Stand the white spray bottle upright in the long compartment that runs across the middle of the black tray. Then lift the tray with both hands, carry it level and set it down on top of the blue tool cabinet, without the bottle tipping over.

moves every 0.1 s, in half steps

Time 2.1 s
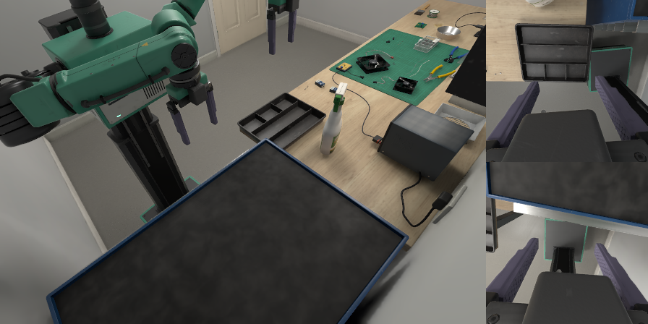C549 R463609368500600500431500427080e400560336 L521596443500600500431500427080e471549497

R497498500500500500460 L496498501500500500465
R498500501500500500460 L500500500499500498500
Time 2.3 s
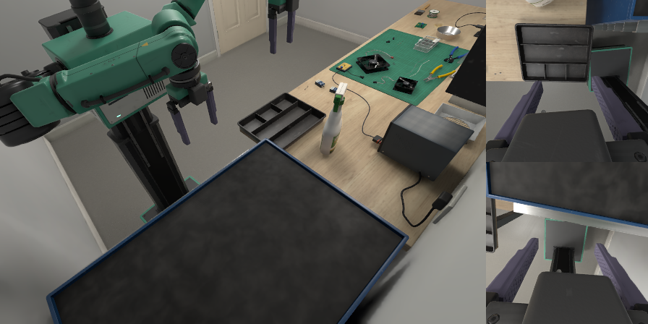C549 R463609368500600500431500427080e400560336 L521596443500600500431500427054e471549497

R497502502502500499460 L503506498496502495500
R499504506500500497463 L512514496491502492500
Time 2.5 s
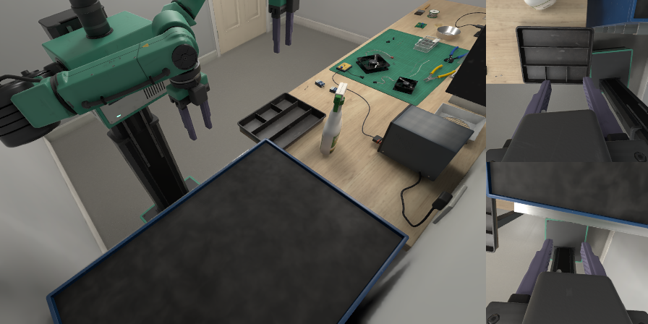C549 R463610369500600501431501428040e400560336 L522598443502600498431500428045e471550498

R500508510502500496500 L521522494485502486500
R504512515502502496500 L531532492478504481500
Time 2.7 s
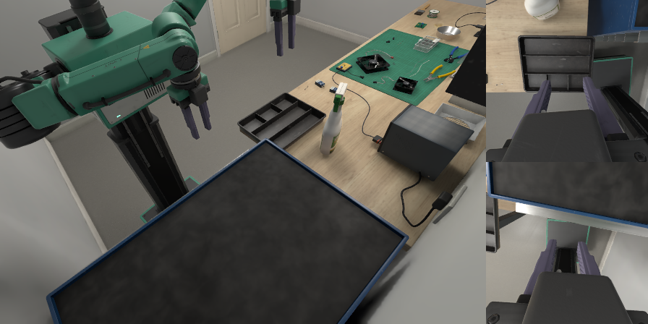C549 R464611370502600501431502428030e400561336 L525601442507599491430499429045e471553500

R506516518504502495500 L536538488473506478500
R507522522505502494500 L540540487472506476500
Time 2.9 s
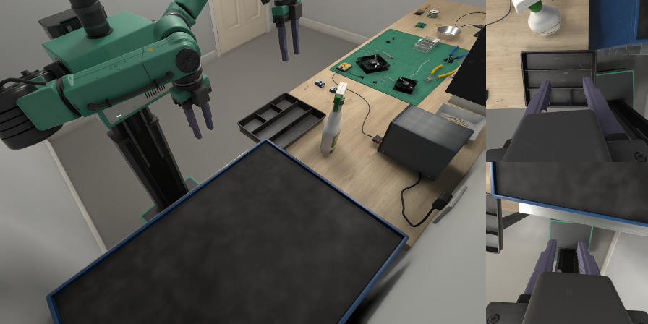C549 R465613372503600503431504428030e400561335 L529605441515597481428497430045e469557504

R506526525507502492500 L542542486472504473500
R509528528506502491500 L544542485471504472500
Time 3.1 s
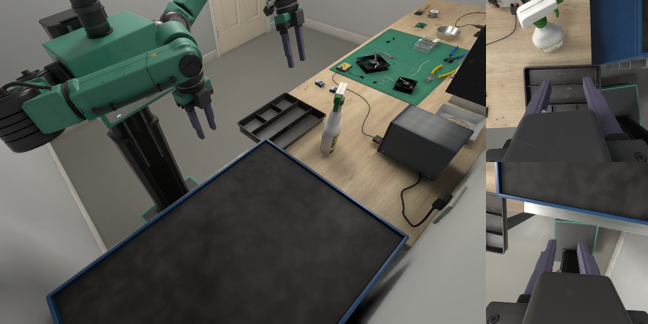C549 R466616375506600505430508429030e401563335 L534610439524593471427497432045e466558507

R511532532507502490500 L542540486470506473500
R514534535507502490500 L544540489471506474500
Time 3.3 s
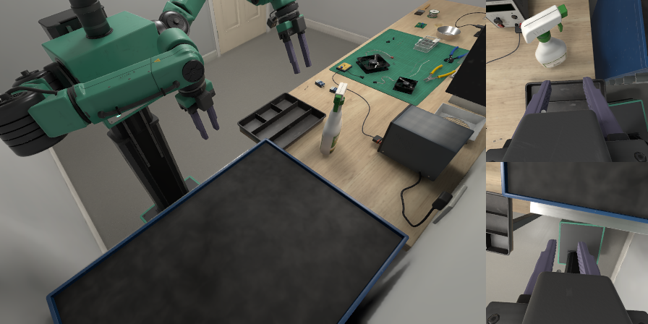C549 R468620379510599507430512430030e401565335 L539615437531586460425497434045e463559509

R515534536507502490500 L544540489471504474500
R514532535507502490500 L544540489470504473500
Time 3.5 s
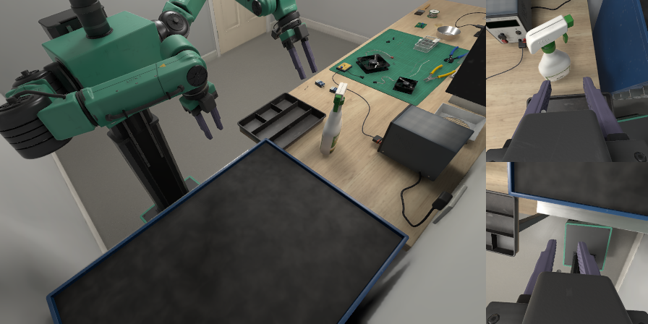C549 R470623383513599510430516431030e403567335 L544619436538578450423497436045e462561510

R510530530508502491500 L543540490471506472500
R509526526507502492500 L542538489471506472500
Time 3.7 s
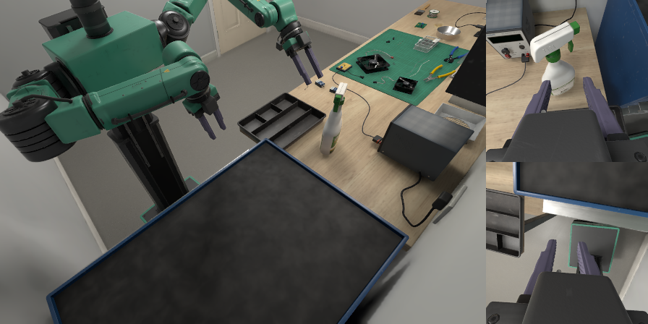C549 R471626385516598512430519431030e403569335 L548623435543571443422497438045e462563511

R507522522505502494500 L540538490471504474500
R506516518502502493500 L537534492472504476500
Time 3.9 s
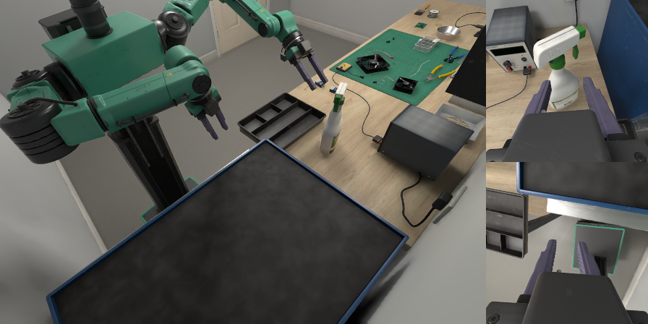C549 R472629388519597514430523432030e404570335 L553628433548557434420498440045e464566511

R504512515504502495500 L532530496477502480500
R502508509 L523522498484502485500
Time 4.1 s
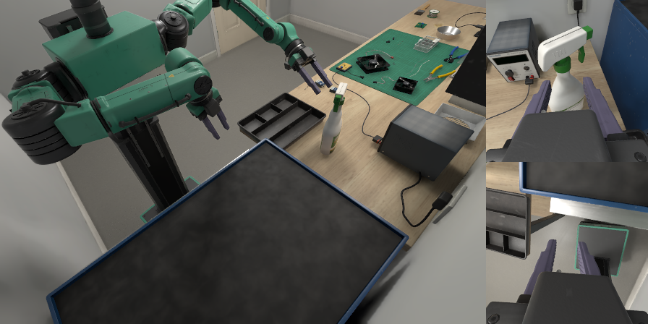C549 R473630390520597515430525433030e404571335 L557631433551548429419499441045e466573512

R499506506502500496500 L513514498490502490500
L505504496495500494500
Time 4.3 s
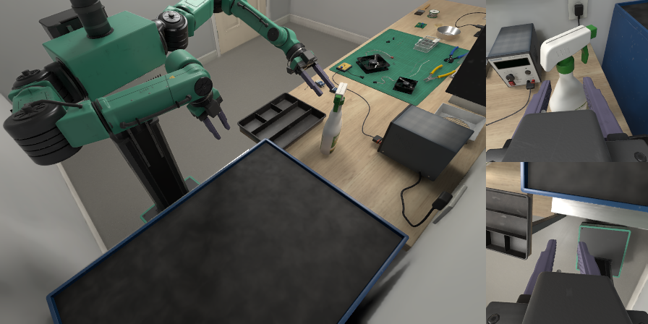C549 R473631390521597515430526433030e405571335 L559633433552544427419499441045e467577512

L499500498
hold
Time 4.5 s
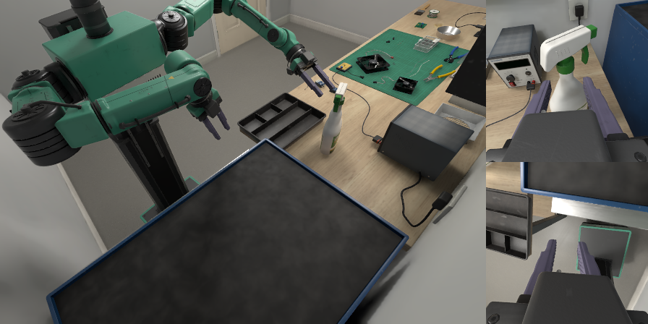C549 R473631390522596515430526433030e404572335 L558633432553543427419500441045e467578512

hold
hold
hold
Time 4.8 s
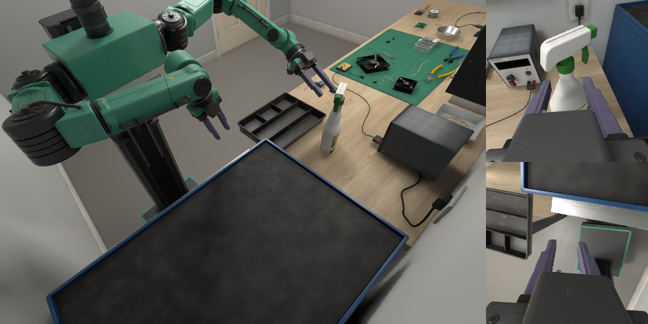C549 R473631390522596515430526433030e404572335 L559633432553544427419500441045e467578512

hold
R496498501 L494496502
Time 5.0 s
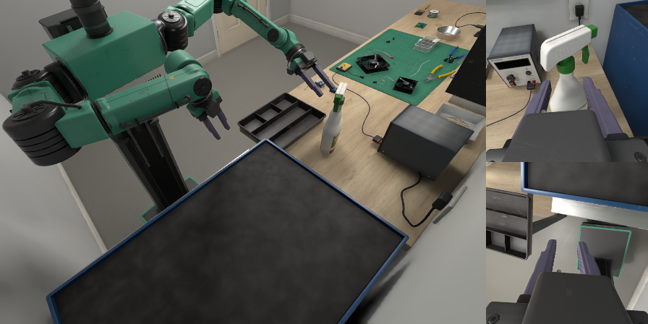C549 R473631390521596515430526433030e404572335 L559633432553544427419500441045e467578512

hold
L496496501
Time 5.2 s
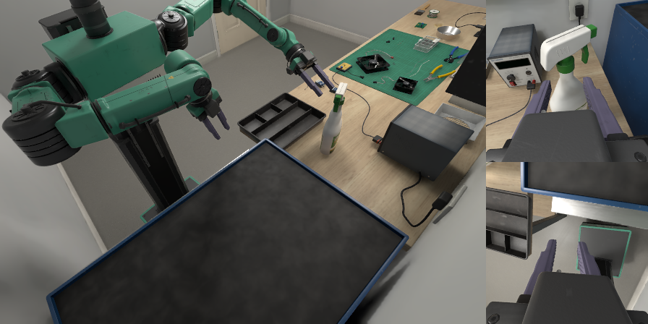C549 R473631390522596515430526433030e404572335 L558632433553544427419500441045e467578512

hold
R497498500
L498498497
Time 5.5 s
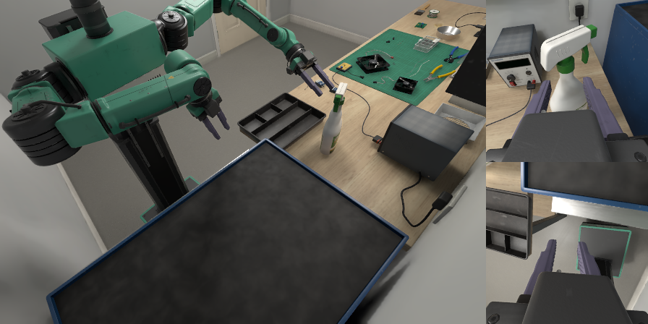C549 R473631390522596515430526433030e404571335 L558632433553544427419500441045e467578512

L500502493
L506506488
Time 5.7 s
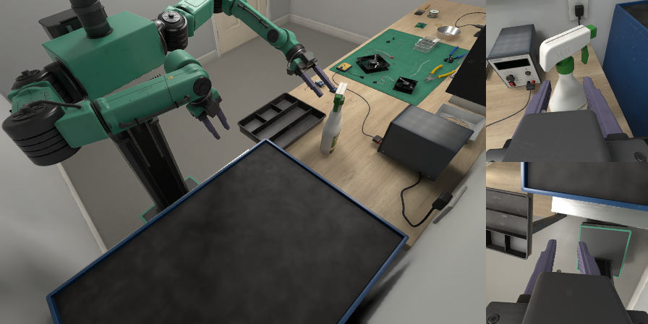C549 R473631390522596515430526433030e404571335 L559633432553544427419500441045e468578512

L516514478
L522520469
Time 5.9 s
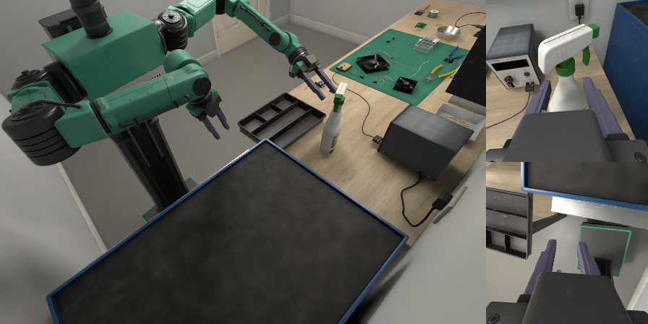C549 R473631390522596515430526433030e404571335 L561635429553544427419500441045e470578510

L520520467
L518516471
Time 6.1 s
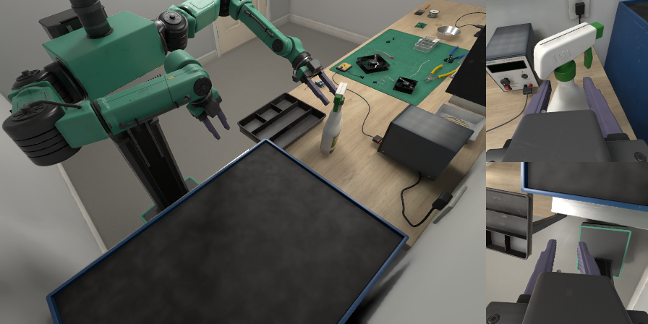C549 R473631390522596515430526433030e404571335 L564637425553544427419500441045e474579507

L518514474
L516512475
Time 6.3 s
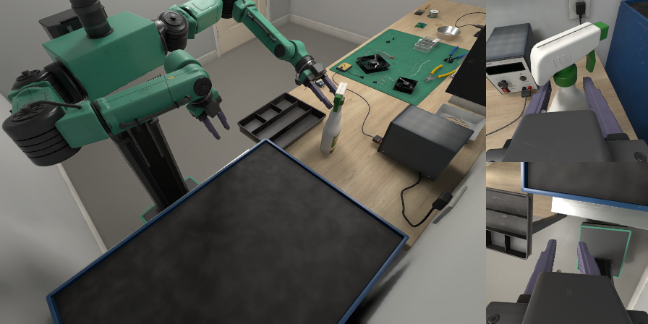C549 R473631390522596515430526433030e404571335 L565639423553544427419500441045e477580505

L510510480
L506506488
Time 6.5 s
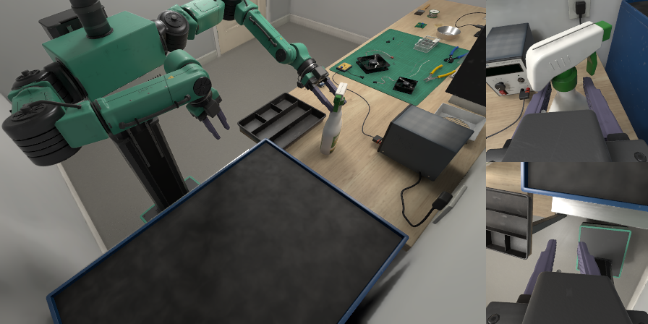C549 R473631390522596515430526433030e404571335 L567640420553544427419500441045e480581503

hold
L499498498
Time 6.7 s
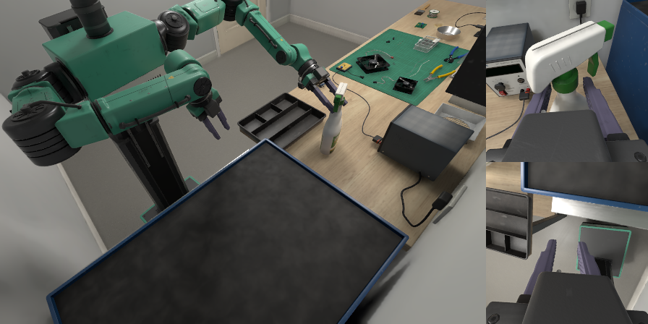C549 R473631390522596515430526433030e404571335 L568641420553544427419500441045e480582503

hold
L497498500500500500460
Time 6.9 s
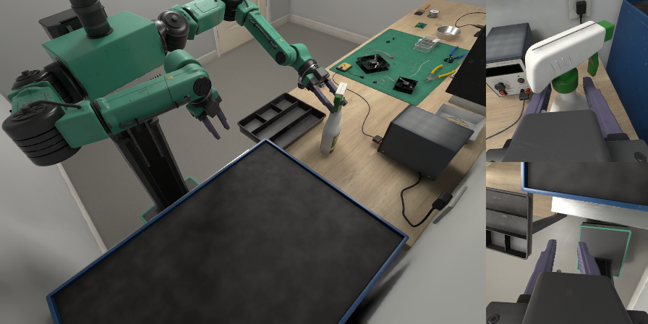C549 R473631390522596515430526433030e404571335 L568641420553544427419500441045e480582503

L497496500500500500460
L497496500500500500460
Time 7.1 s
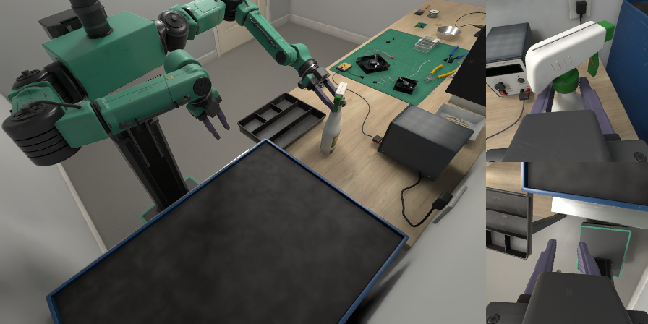C549 R473631390522596515430526433030e404571335 L568641420553544427419500441031e480582502

L496496501500500500465
hold
hold
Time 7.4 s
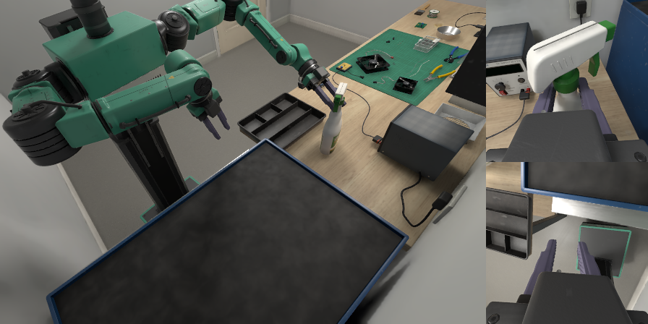C549 R473631390521596515430526433030e404571335 L568641420553544427419500441031e480582503

hold
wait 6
L493494498
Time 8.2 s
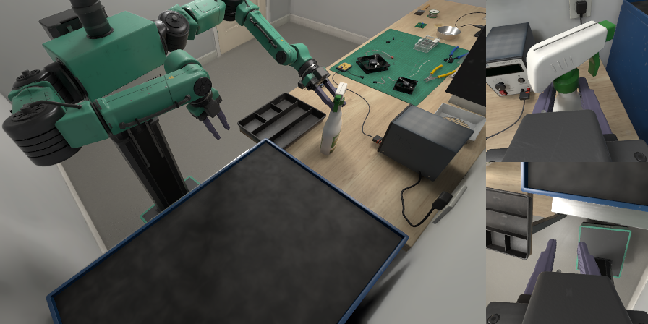C549 R473631390521596515430526433030e404571335 L568641420553544427419500441031e480582503

hold
hold
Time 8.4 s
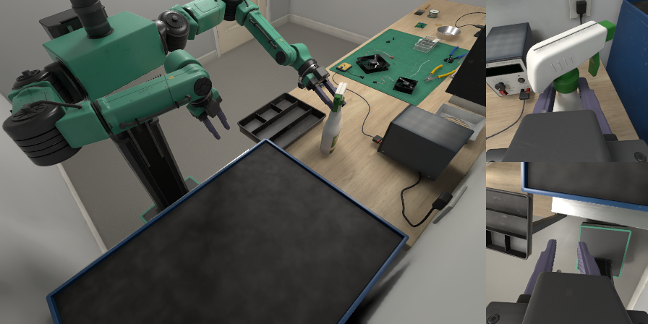C549 R473631390521597515430526433030e404571335 L568641420553544427419500441031e480582503

L495486496
R494498499500500500500 L495474496
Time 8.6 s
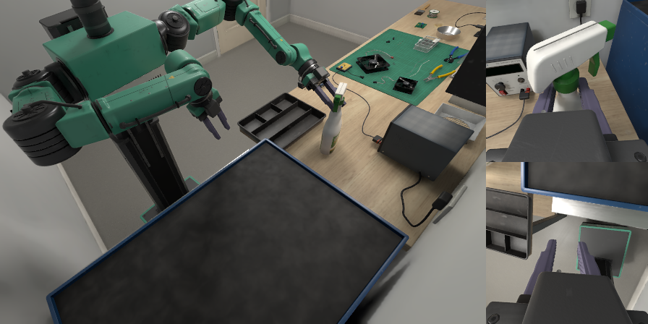C549 R473631390521597515430526433030e404571335 L567641420552544427419499441031e480581503

L496450498500500497500
L493432500
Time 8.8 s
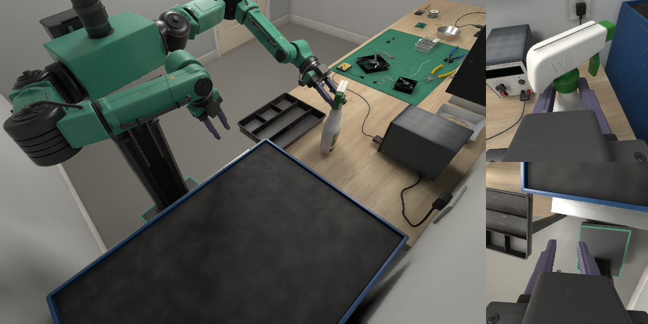C549 R473631390521597515430526433030e404571335 L568637420552545427419499442031e479580503

L488414504
L483408508498502497500
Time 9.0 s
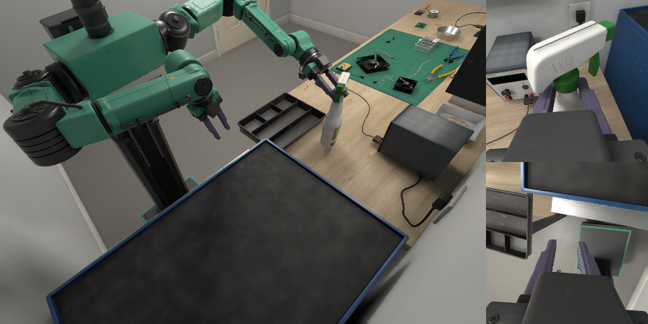C549 R473631390521597515430526433030e404571335 L567629421552545428419500441031e477578505

L465420524498510497500
L441442542499516498500
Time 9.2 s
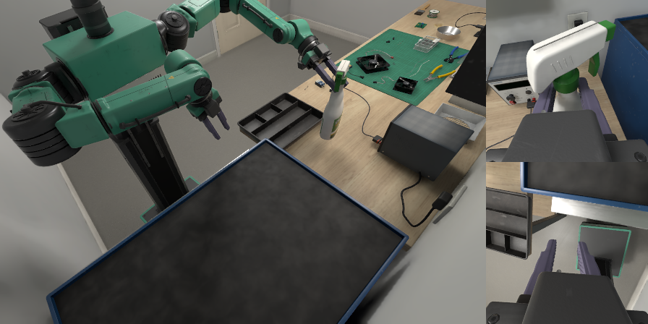C549 R473631390521597515430526433030e404571335 L565621423551544426417500444031e473576508

L422468556499520498500
L414488565499524498500
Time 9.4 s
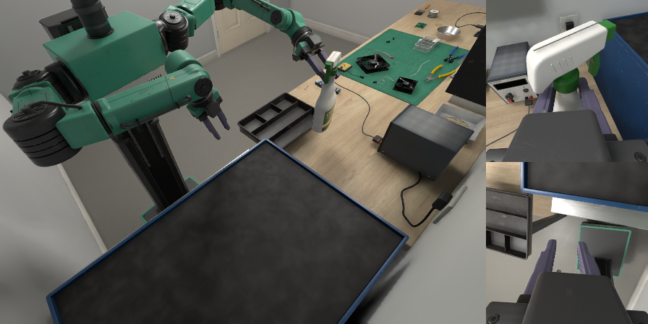C549 R473631390521597515430526433030e404571335 L557617429545544423414500449031e466575512

L409498565499526498500
L410500563499526498500
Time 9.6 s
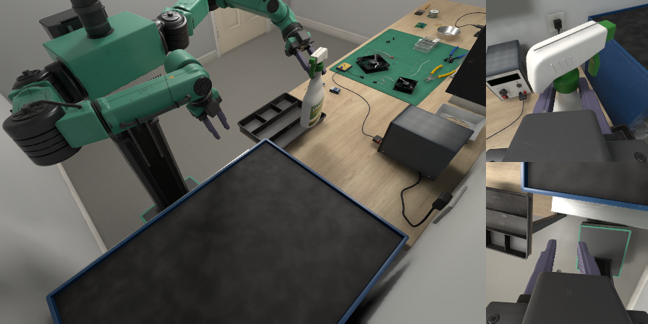C549 R473631390521597515430526433030e404571335 L550618434540544420411500455031e458578516

L411500561499526498500
L414500559499524498500
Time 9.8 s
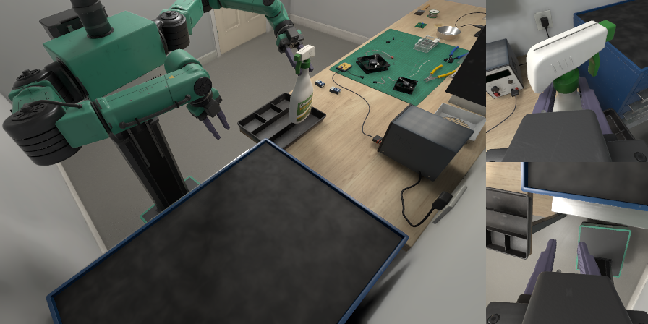C549 R473631390521597515430526433030e404571335 L539618443531544416406500466031e451580518

L425500553499520498500
L438500544499518498500
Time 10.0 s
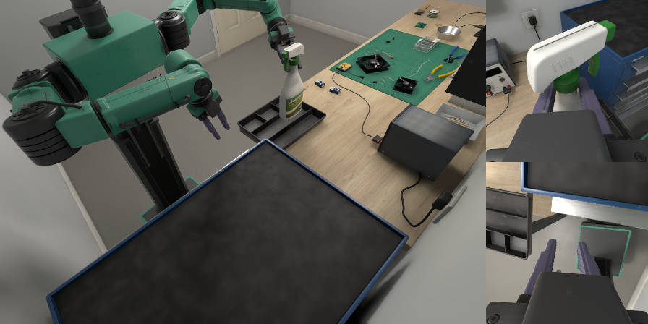C549 R473631390521597515430526433030e404572335 L531619449525544414404500473031e445582519

L454498529499514498500
R497498500 L472496516
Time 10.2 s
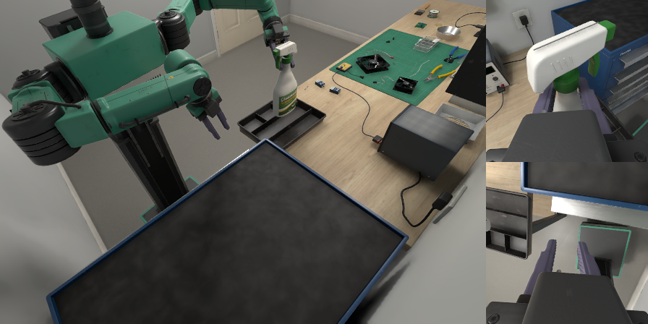C549 R473631390521597515430526433030e404572335 L526619452520544413403500477031e442583520

L485496506
L491494502498502501500
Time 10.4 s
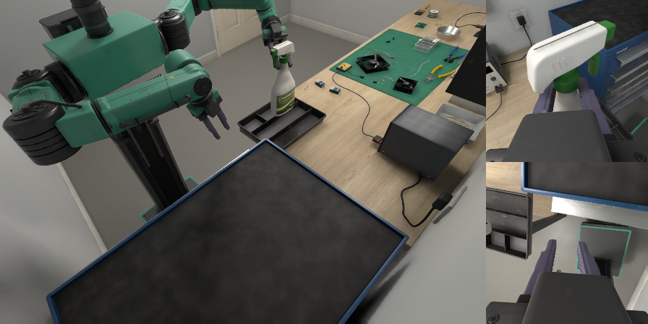C549 R473631390521597515430526433030e404572335 L525619453520544412402500478031e441583520

hold
hold
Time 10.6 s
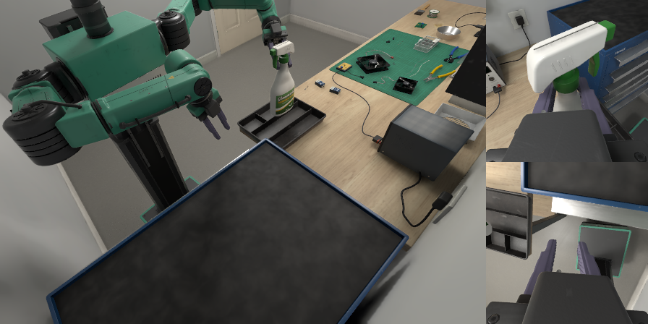C549 R473631390521597515430526433030e404572335 L525619453518544412402499479031e441583520

L496502501
L496512501499500498500
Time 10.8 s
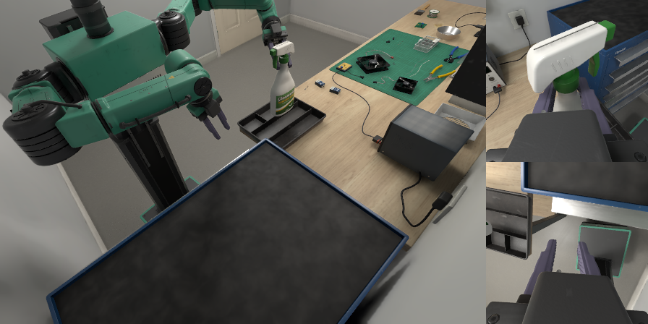C549 R473631390521597515430526433030e404571335 L525620453519544412402500479031e441583520

L496526498
L496538498
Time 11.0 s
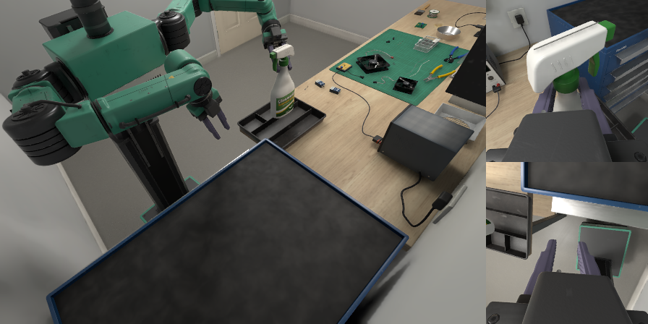C549 R473631390521597515430526433030e404571335 L525622453519543412402500479031e441584520

L497544500
L496544501
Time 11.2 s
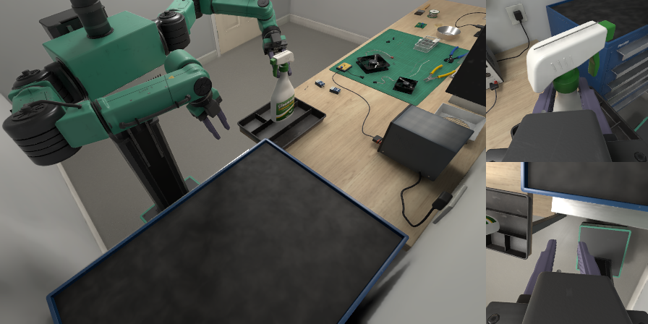C549 R473631390521597515430526433030e404571335 L525628453519543412402500479031e442586520

L496540501
L496536501500498500500
